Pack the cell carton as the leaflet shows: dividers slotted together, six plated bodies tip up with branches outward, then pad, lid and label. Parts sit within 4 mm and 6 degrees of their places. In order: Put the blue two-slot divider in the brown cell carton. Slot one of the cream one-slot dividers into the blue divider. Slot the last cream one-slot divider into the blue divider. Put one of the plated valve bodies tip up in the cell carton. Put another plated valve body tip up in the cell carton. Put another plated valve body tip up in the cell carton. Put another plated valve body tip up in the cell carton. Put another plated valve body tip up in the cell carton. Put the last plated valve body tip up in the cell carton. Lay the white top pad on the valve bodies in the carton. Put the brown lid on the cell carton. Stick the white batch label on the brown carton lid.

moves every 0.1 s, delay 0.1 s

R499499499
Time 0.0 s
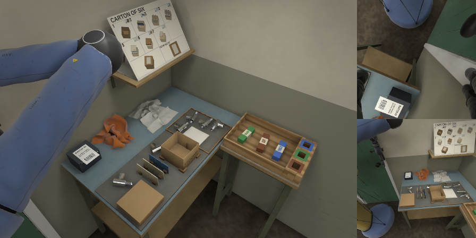C542 R343670390500600500404500528152t500408677i515590678m485590678e448572398

B500499501
B499496502
B498492504
B497488507
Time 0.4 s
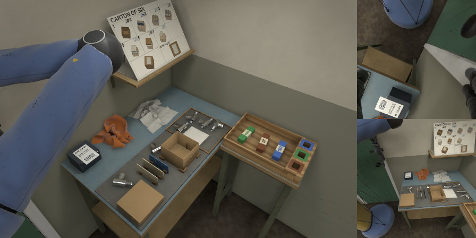C542 R343670389500600500404500528152t500408677i515590678m485590678e449572397

B496484510
R499499499 B495480512
B494477514
B493473516
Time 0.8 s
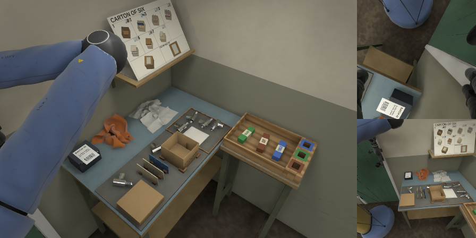C542 R347670384500600500403500524152t500408677i515590678m485590678e452572397

B492469518
B491466520
B490463522
B490459524
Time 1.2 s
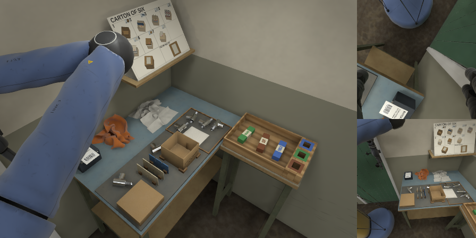C542 R352670378500600500402500519152t500408677i515590678m485590678e456572396

B490456526
B489454528
B488451529
B487448530
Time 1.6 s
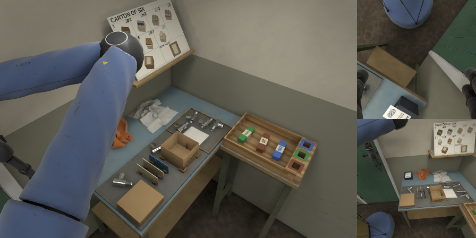C542 R362670367500600500400500509152t500408677i515590678m485590678e465572395

B487446532
B486444534
B486442534
B486440535
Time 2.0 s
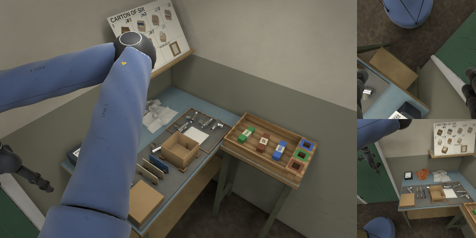C542 R373670358500600500400500500152t500408677i515590678m485590678e471572395

B485439536
B485439536
B486437537
B486436538
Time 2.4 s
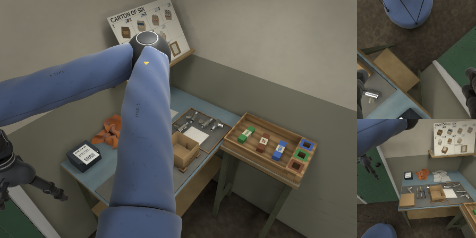C542 R389670346500600500401500488152t500408677i515590678m485590678e484572396

B485436538
B485437537
B485437537
B485437537
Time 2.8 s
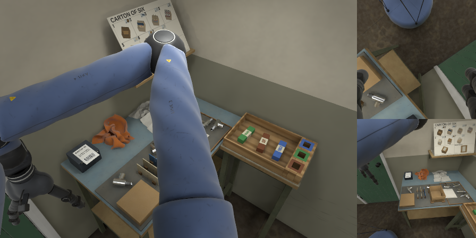C542 R404670339499600500403499478152t500408677i515590678m485590678e491572397

B485437537
B485438536
B486440536
B486442535
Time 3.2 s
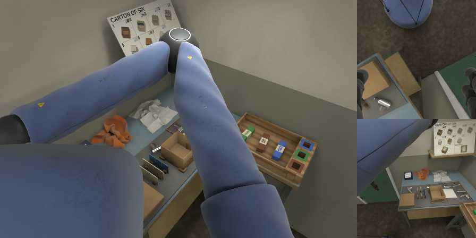C542 R423670332499600500406499465152t500408677i515590678m485590678e503572401

B486443533
B487444533
B488447532
B488449530
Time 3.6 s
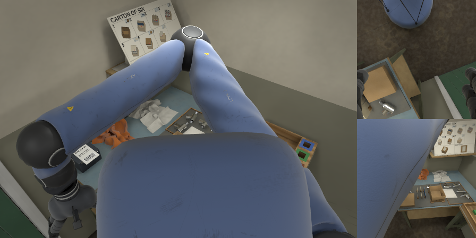C542 R438670328500600500410499456152t500408677i515590678m485590678e511572405

B488451529
B488454527
B489458525
B490461523
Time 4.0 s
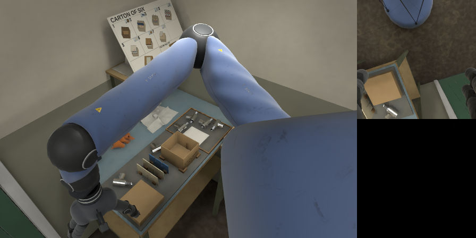C542 R452670325500600500414499448152t500408677i515590678m485590678e517572409

B491463522
B492466520
B493470517
B494474515
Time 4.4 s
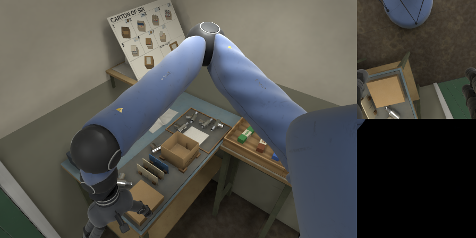C542 R460670325500600500417499444152t500408677i515590678m485590678e521572411

B494478514
B495482511
B496486509
B497489507
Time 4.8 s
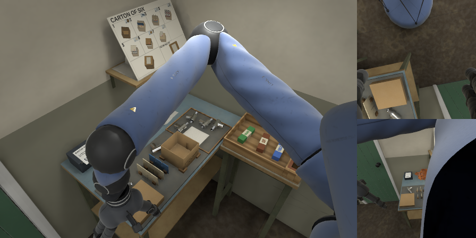C542 R467670324500600500420499440152t500408677i515590678m485590678e524572413

B498493504
hold
hold
hold
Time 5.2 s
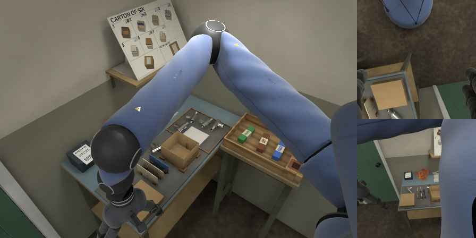C542 R468670324500600500420499440152t500408677i515590678m485590678e524572414

R501503512500499500500t500507500i500493500m500493500e517485506
R503508528500498500500t500512500i500488500m500488500e530469508
R504510539500498500500t500511500i500489500m500489500e536463507
R503512544500497500500t500509499i500490499m500490499e537460505
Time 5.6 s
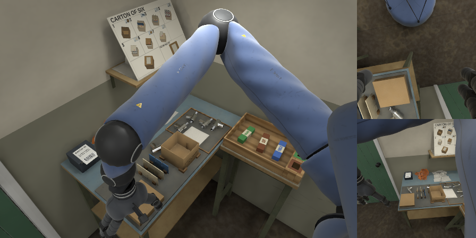C542 R469674335500600500422500438137t500419677i515579679m485579679e534560416

R502512547500497500500t500507499i500489499m500489499e535473507
R502512547500497501500t500506500i500489500m500489500e533494513
R502514548500497501500t500506500i500488500m500488500e532508517
R503514547500497500500t500507500i500488500m500488500e528512516
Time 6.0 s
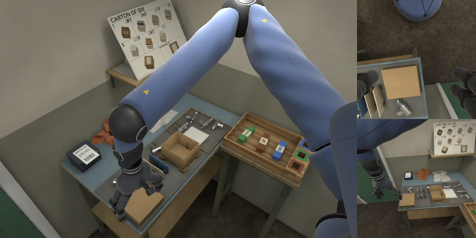C542 R469679354500600500425500434119t500426677i515567678m485567678e545553418

R504514547501497500500t500508500i500488500m500488500e526512515
R503512546501497500500t500508500i500488500m500488500e524511513
R502512546501497500500t500509500i500488500m500488500e523512512
R503514547501497500500t500509500i500488500m500488500e522512511
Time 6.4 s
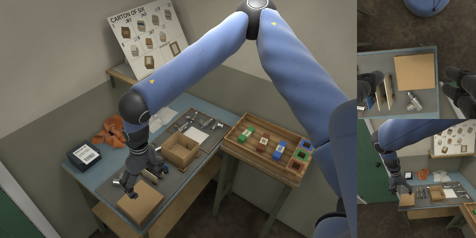C542 R471686376500600499428499431094t500436677i515553678m485553678e557558425

R503514546501497500500t500509500i500488500m500488500e519511509
R503513546501497501500t500509500i500488500m500488500e518511508
R503513547502497501500t500510500i500488500m500488500
R502512547502497500500t500512500i500488500m500488500e514518509
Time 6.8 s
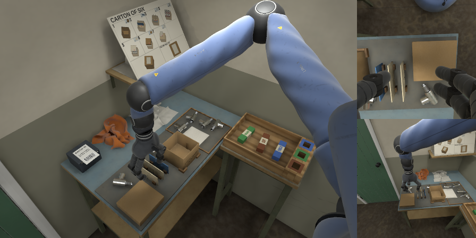C542 R472693401500600499432499427065t500449677i515537678m485537678e567564430

R503513546501497500500t500512500i500488500m500488500
R503514546501497500500t500512500i500488500m500488500
R503513546501497500500t500512500i500488500m500488500
R502512545501497500500t500512500i500489500m500489500
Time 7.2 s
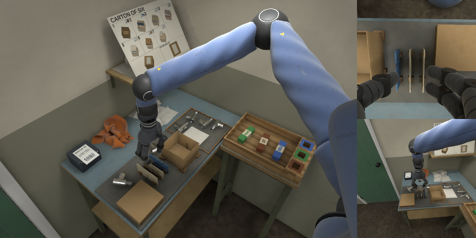C542 R473700422500600499436500423036t500464677i515522678m485522678e572571433

R502510536t500513500i500495500m500495500
R501506525501498501500t500513500i500496500m500496500e501504501
R500502512t500512500e500500500
Rt500505498i500494498m500493498e498501500
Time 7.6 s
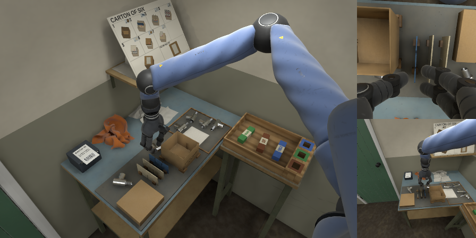C542 R474704435500600499438499421014t500479677i515516678m485516678e573572433

Rt500503500i500499500m500499500
Rt500502500m500501500
hold
hold
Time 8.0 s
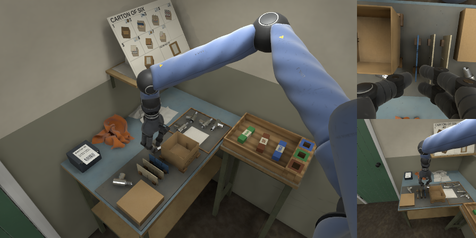C542 R474704435500600500438500422009t500483676i515514678m485515678e573572433

R500497497i500501500
hold
hold
R499498498
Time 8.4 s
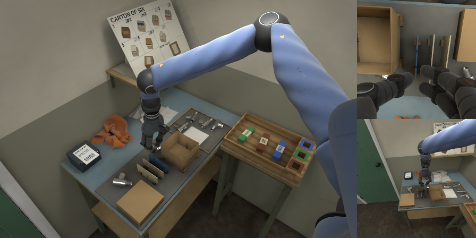C542 R474703435500600500438500422009t500483676i515515678m485515678e573572433

hold
hold
R501509497501500499500
R503520496
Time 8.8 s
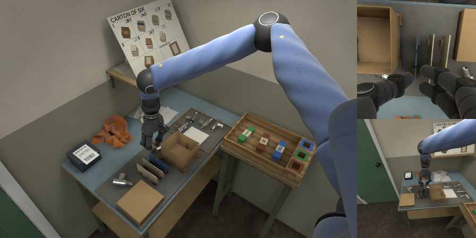C542 R474705434500600500438500422009t500483676i515515678m485515678e572573433

R504528496501500499500
R505532496
R504531496502500500500
R503526496
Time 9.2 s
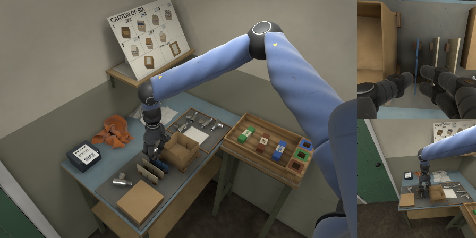C542 R476717433501600501438502422009t500483676i515515678m485515678e571579434

R502519497501500500500e495512501
R501513498
R499507499
R500505499
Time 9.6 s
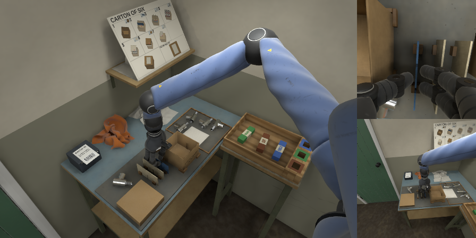C542 R476726433502600502438503422009t500483676i515515678m485515678e569584435

R500503499
hold
Rt500504500i500496500m500496500
Ri500495500m500495500
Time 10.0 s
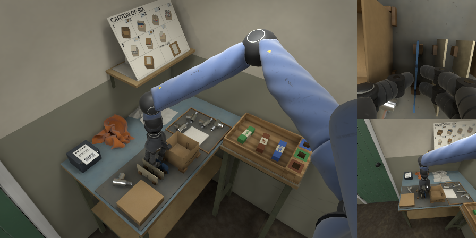C542 R476727433501600502438503422007t500484676i515514678m485514678e569586435

Rt500505500
Rt500505500i500495500m500495500
Rt500502499i500498499m500498499
Rt500508496i500494497m500494497
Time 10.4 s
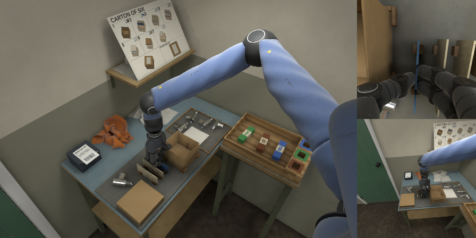C542 R476727433501600502438503422000t500488677i515510678m485510678e569586435

Rt500514493i500489495m500489495
Rt500516492i500488495m500488495
Ri500487495m500488495
R500497499m500488495
R500492499
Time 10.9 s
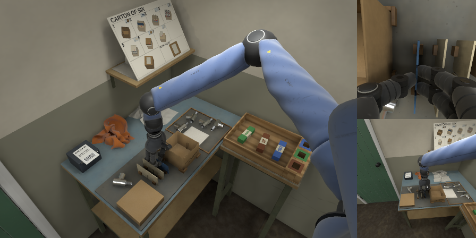C542 R476727433501600502438503422000t500489676i515509678m485509677e569586435

R500485499
R501475499500499500500
R502466500500497500500e504480497
R505459502500491499500
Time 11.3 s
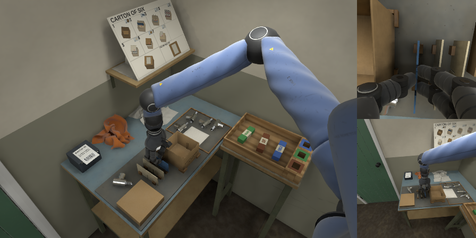C542 R476721433501600502438503421000t500489676i515509678m485509677e571582435

R508455504499483499500
R513459508498475499500
R518466510497469499500e517475496
R519475511497467498500e513476495
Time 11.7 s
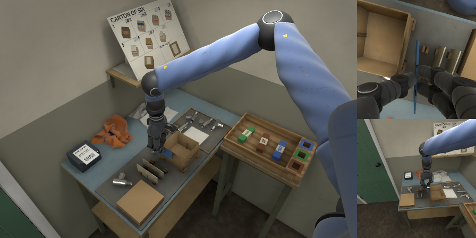C542 R482702436501600501466501406000t500489676i515509678m485509677e580566433

R518482511498467497500e512491499
R519487511498467497500e513502502
R519490512498466497500
R519493511499466497500
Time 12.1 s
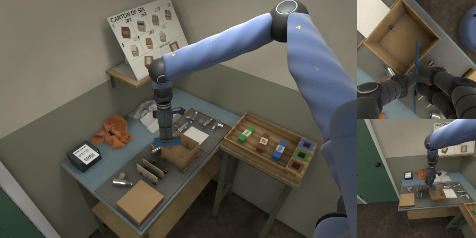C542 R489695441504600499511499401000t500489676i515509678m485509677e585563432

R519497510499467497500
R519502510500466497500e508507503
R518506510500468497500e508510504
R515511507500475498500
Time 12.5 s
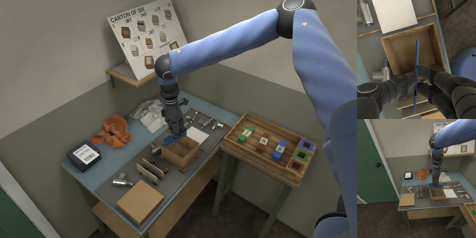C542 R499695447509600501564496423000t500489676i515509678m485509677e590562432

R508513504501484499500
R503508501501492499500
R501501499
hold
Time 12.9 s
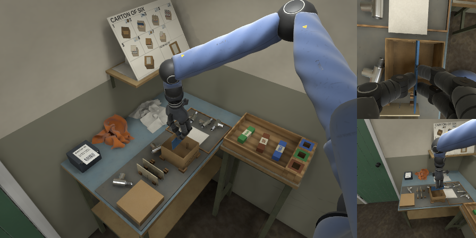C542 R502699449510599504579494439000t500489676i515509678m485509677e590563433

hold
R500504499500502500500
R500509500501502501500e504519506
R500510499501501501500e507522507
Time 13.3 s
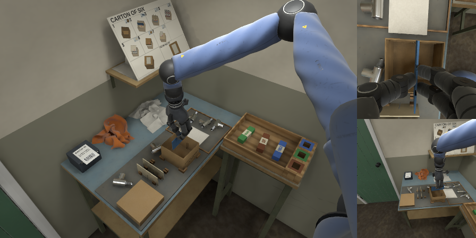C542 R502701450510599504578495437000t500489676i515509678m485509677e590566434

R500507498e504517505
R499503497
R498500496
R498501497
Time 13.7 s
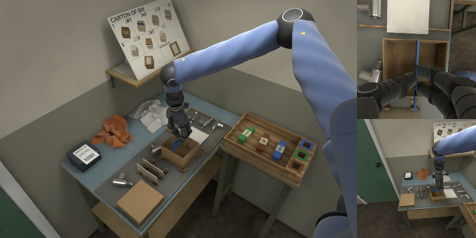C542 R502704450509600504578496437000t500489676i515509678m485509677e591570435

R499503498
R501506499499500501500
R502508501497500502500
R503510502496500504500
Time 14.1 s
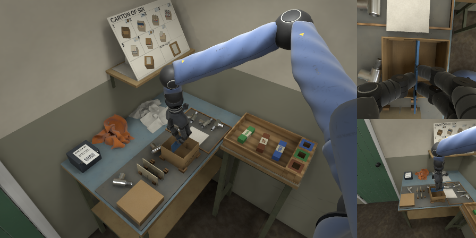C542 R502707449508600503578495437000t500489676i515509678m485509677e592572436

R503511502495500505500
R502510501
R500507500
hold
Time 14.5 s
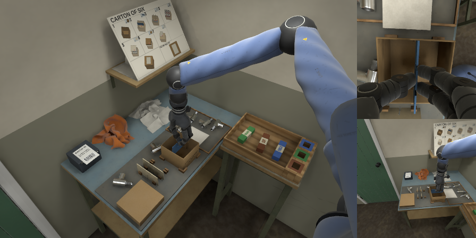C542 R503712450504600497578496437000t500489676i515509678m485509677e596577437

hold
R500498498
hold
hold
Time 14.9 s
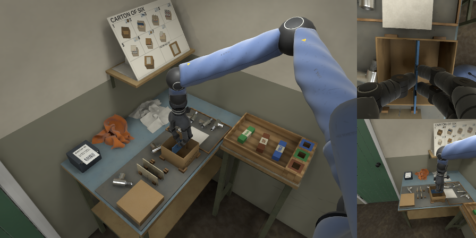C542 R503712450503600498578496437000t500489676i515509678m485509677e596577437

R500500499
R500502499
R500503498
R500503498
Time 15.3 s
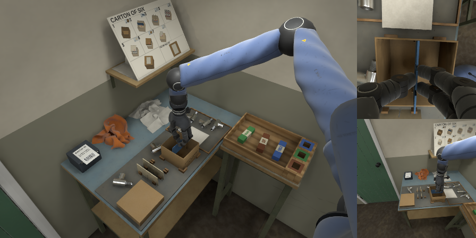C542 R503713451503600498578496437000t500489676i515509678m485509677e596578437

R500504499
R500504499
R500498499
R501497499
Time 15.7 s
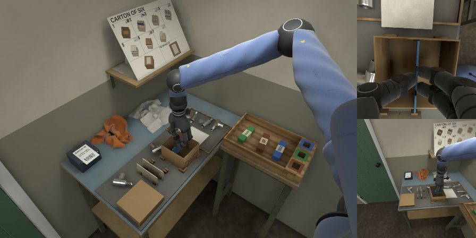C542 R503714450503600498578496437000t500489676i515509678m485510677e595578437

hold
hold
hold
hold
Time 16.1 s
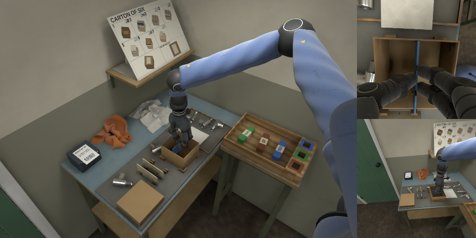C542 R503714451503600498578496437000t500489676i515509678m485510677e596578437

R500494498499500500500
R499491498
hold
hold
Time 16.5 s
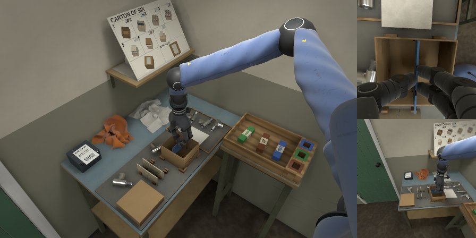C542 R503712450503600497578495437000t500489676i515509678m485510677e596577437

Ri500487494
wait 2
R500499499500500499500
R500500499
R500502499500500499500
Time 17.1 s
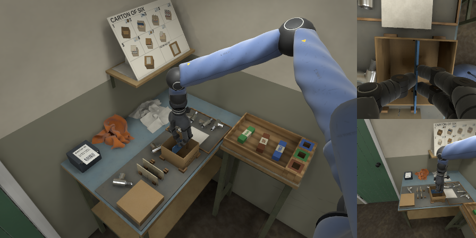C542 R503712450504600496578495437000t500489676i515509678m485510677e595577437

R500503499
R500504499
R500504499
R500504499
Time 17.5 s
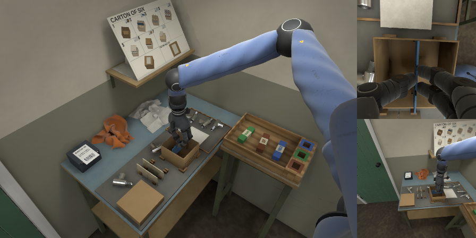C542 R503715451505600496578494437000t500489676i515509678m485510677e594579437

R500504499
R500504498
R499503498
R499503499
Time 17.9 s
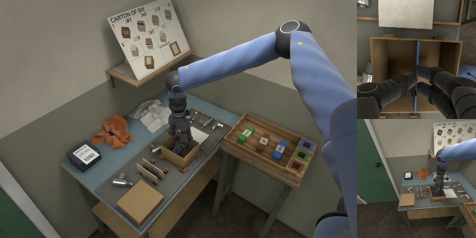C542 R503717450505600496578494437000t500489676i515509678m485510677e594580437

R500504499
R500504498
R500504498
R500504499
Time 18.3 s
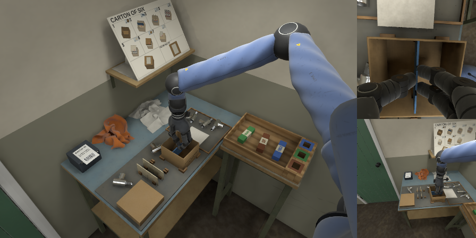C542 R503719451505600496578494437000t500489676i515509678m485510677e594581437

R500504499
R500504498
R500504498
R500503499
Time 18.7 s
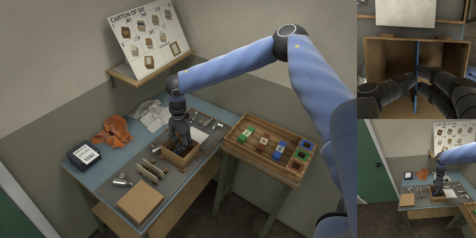C542 R503722450505600496578494437000t500489676i515509678m485510677e593583438

R500503499
R500504498
R500504498
R500504499
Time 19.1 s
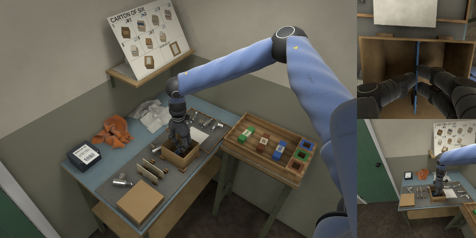C542 R503724450505600496578494437000t500489676i515509678m485510677e593585438

R500504499
R500503499
R500502499
R500498499
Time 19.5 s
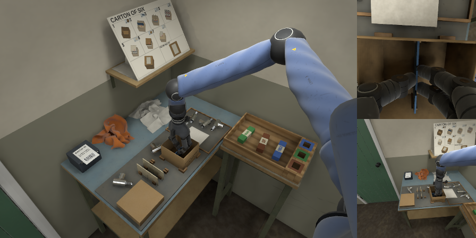C542 R503726451505600496578494437000t500489676i515509678m485510677e592586438

hold
hold
hold
hold
